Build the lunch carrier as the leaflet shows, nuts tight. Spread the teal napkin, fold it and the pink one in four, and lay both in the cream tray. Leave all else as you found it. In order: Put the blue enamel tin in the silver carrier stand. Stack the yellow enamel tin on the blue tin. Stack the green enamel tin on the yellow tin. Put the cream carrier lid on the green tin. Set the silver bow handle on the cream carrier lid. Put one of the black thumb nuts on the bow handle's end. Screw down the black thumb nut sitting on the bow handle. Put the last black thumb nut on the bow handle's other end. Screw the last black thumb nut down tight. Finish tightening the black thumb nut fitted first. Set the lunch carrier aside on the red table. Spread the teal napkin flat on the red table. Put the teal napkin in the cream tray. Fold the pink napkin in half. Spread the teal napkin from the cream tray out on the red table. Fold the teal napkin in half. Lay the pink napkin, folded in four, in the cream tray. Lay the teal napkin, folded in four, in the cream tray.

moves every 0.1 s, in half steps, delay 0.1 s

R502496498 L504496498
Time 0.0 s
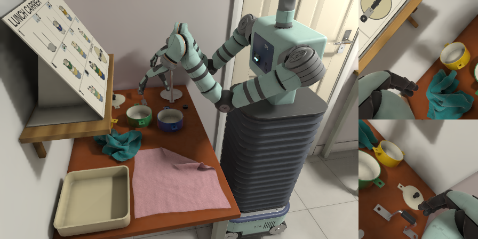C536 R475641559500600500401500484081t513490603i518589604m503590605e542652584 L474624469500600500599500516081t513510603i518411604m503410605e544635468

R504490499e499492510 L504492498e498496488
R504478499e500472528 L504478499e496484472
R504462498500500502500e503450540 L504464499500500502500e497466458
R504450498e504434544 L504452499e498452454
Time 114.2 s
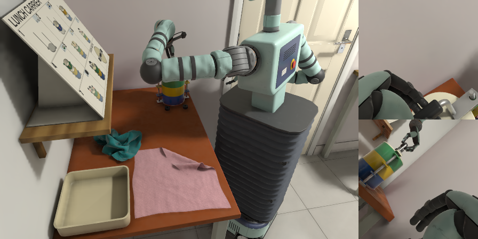C536 R567679593428570506431428506022t513522605i518556606m504556605e681654563 L489631555527596493528485405016t513477604i518449605m504449605e473602465

Lt500502500i500497500m500497500
Lt500506500i500493500m500493500
Lt500505500i500493500
Lt500503500
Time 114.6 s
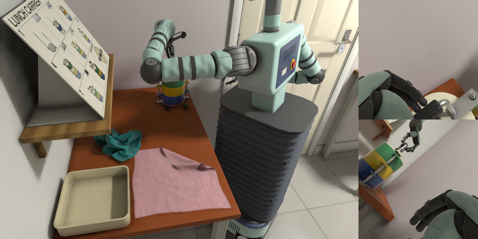C536 R567679593428570506431428506022t513522605i518556606m504556605e681654563 L489631555527596493528485405021t513479604i518445605m504445605e473602465

hold
Lm499499500
hold
L502488498
L502472498
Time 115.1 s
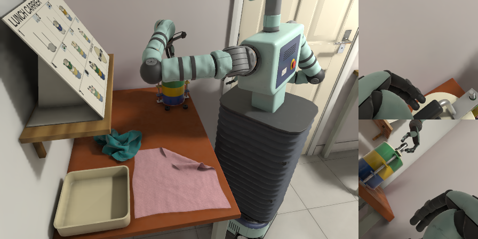C536 R567679593428570506431428506022t513522605i518556606m504556605e681654563 L489631555527596493528485405030t513482604i518440605m503440605e473602465

L502460500
L502458500
L502468498
L502484498
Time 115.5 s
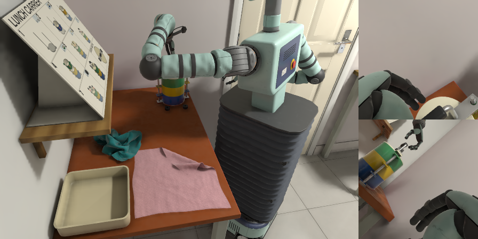C536 R567679593428570506431428506022t513522605i518556606m504556605e681654563 L489624555527596493528485405030t513482604i518440605m503440605e473598465

hold
hold
hold
hold
R502492500 L502492498
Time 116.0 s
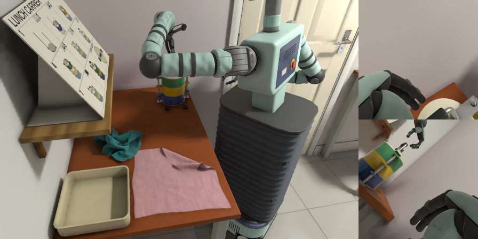C536 R567679593428570506431428506022t513522605i518556606m504556605e681654563 L489622555527596493528485405030t513482604i518440605m503440605e473597465

R502478500e500486500 L504478498502500502500e505472493
R502462498e500472498 L504460498e509444491
R502450498e503460508 L504446498e511430493
R502446498e506456519 L504444498e512432496
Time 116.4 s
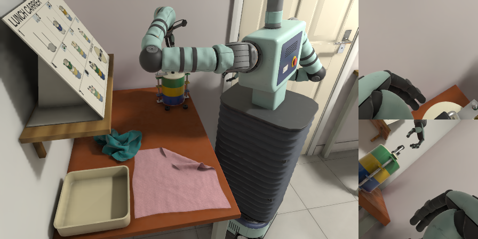C536 R567673593428570506431428506022t513522605i518556606m504556605e681651563 L489616555526596494528486405030t513482604i518440605m503440605e474591464

R502448500e506456517 L502448500e510438497
R500456500e504460512 L500458500e510448497
R500460500e504460512 L498462500e508452499
R500466498e501462506 L500468500e508454499
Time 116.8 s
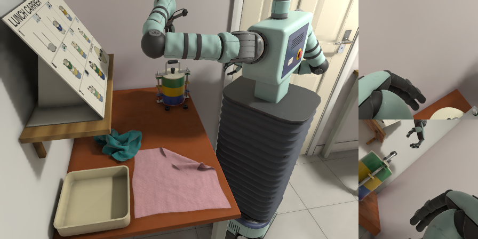C536 R567664593428569506431428506022t513522605i518556606m504556605e683641566 L490606555526596494528486405030t513482604i518440605m503440605e476577463

R502482498e498474498 L502482500e506468499
L502494500500500500500e502486500
hold
hold
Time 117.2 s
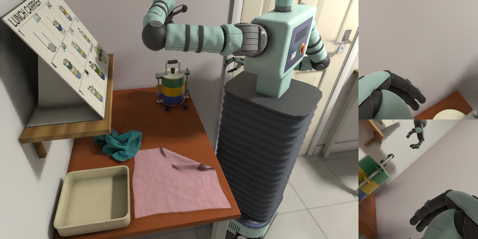C536 R567660593428570506431428506022t513522605i518556606m504556605e682636566 L490603555527596494528486405030t513482604i518440605m503440605e477570463

L500494498500500500500
Lt500501500i500499500m500499500
L500494486500498502500t500503500i500496500m500496500
L494496469501492504500
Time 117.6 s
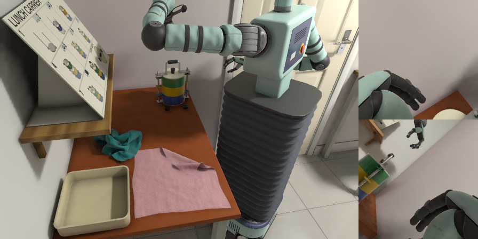C536 R567660593428570506431428506022t513522605i518556606m504556605e683636567 L489603555527596494528486405030t513482604i518439605m503440605e477570463

L486498441499486504500t500503500
L479498418499480506500
L479518416499476510500
L483550428497472510500
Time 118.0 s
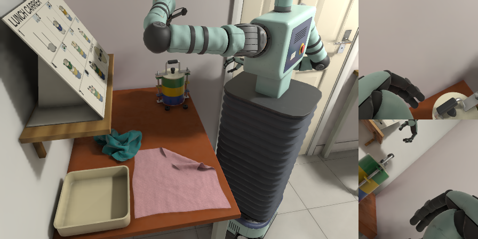C536 R567660593428570506431428506022t513522605i518556606m504556605e683636567 L486603544524597496538487409036t513485604i518436605m503436605e480567450

L488576453497470510500
L495592478497472510500
L501600494497474508500
R500498502 L502602498497476510500
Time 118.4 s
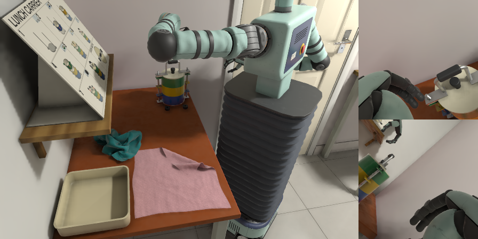C536 R568659593428570506431428506022t513522605i518556606m504556605e683636567 L483622532516599499560490421037t513485604i518436605m503436605e484569440

L501602496499476510500
L501602494499474510500
L501602494499474510500
L501602496499474510500
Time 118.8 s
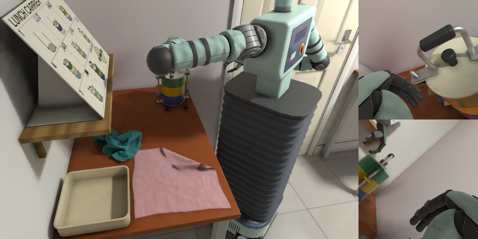C536 R567660593428570506431428506022t513522605i518556606m504556605e683636567 L483645532509600500575493434037t513485604i518436605m503436605e483583443

L501600496497476510500
L501594496497478510500
L501576496499482508500
L502552498499486506500
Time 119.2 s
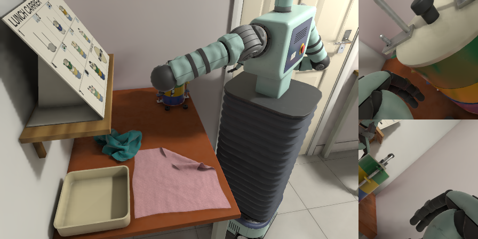C536 R567660593428570506431428506022t513522605i518556606m504556605e683636567 L483667531503600500585498448037t513485604i518436605m503436605e484600448

L502528498499492504500
L500508498
hold
hold
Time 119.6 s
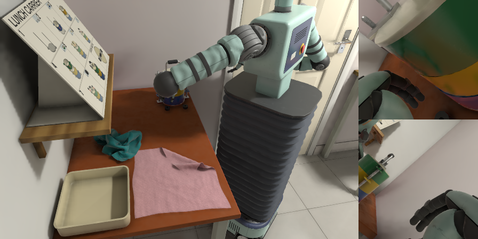C536 R567660593428570506431428506022t513522605i518556606m504556605e683636567 L483673530500600500588499452037t513485604i518436605m503436605e486607449

hold
L502500500
L502514500
L500530500
L500540502502500502500
L500542502e507520509
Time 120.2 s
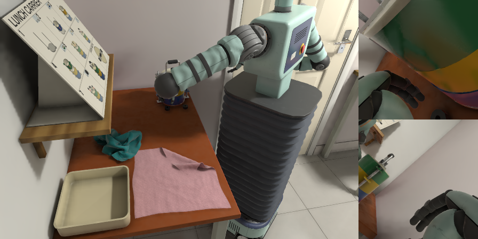C536 R567660593428570506431428506022t513522605i518556606m504556605e683636567 L483677530500600499588499452037t513485604i518436605m503436605e487609450

L500534498
L502524500
L502512500
hold
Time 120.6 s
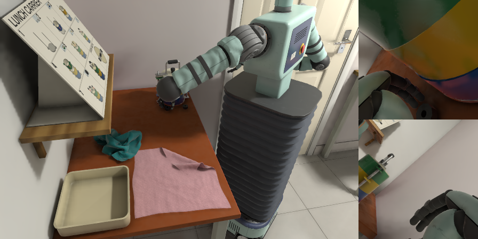C536 R567660593428570506431428506022t513522605i518556606m504556605e683636567 L483685531500600500588500452037t513485604i518436605m503436605e489613451

hold
Lt500497500i500503500m500502500
Lt500495500i500505500m500505500
Lt500495500
Lt500496500i500505500m500505500
Lt500496500i500505500m500505500
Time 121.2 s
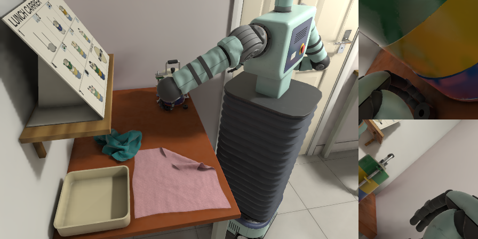C536 R567659593428570506431428506022t513522605i518556606m504556605e683636567 L482685531500600500588500452029t513482604i518440605m503440605e489613451

Li500505500m500505500
Lt500499500i500505500m500505500
Lt500498500i499502500m501500500
Lt500491498i499505498m500501499
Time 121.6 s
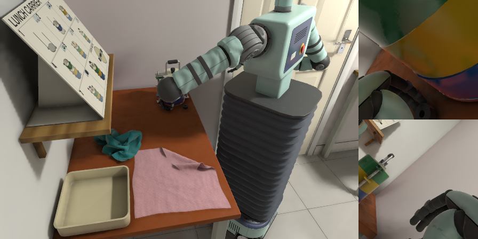C536 R567659593428570506431428506022t513522605i518556606m504556605e683636567 L482685531500600500588500452024t513481605i518444606m503445605e489613451

Lt501484496i499508497m500502498
Lt501483495i500509497m500504498
Lt502483495i500510497m500506498
Lt502484496
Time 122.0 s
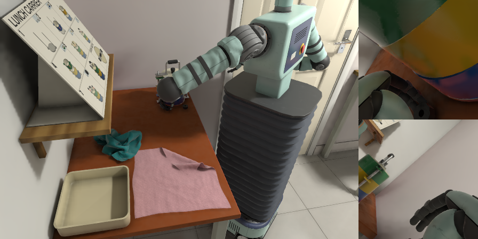C536 R567659593428570506431428506022t513522605i518556606m504556605e683636567 L482685531500600500588500452021t512478604i518444605m503444605e489613451

Li499511497
hold
L502494500
L502482500
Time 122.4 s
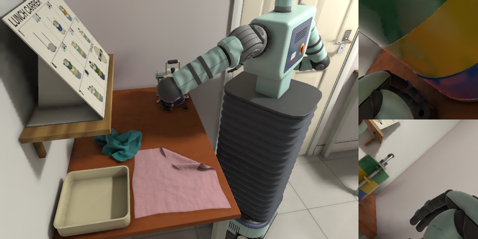C536 R567659593428570506431428506022t513522605i518556606m504556605e683636567 L483685531500600500588500452021t513478604i518444605m503445605e489613451

L500466498
L500446500500498500500
L500428502
L498414502500496500500e482454498
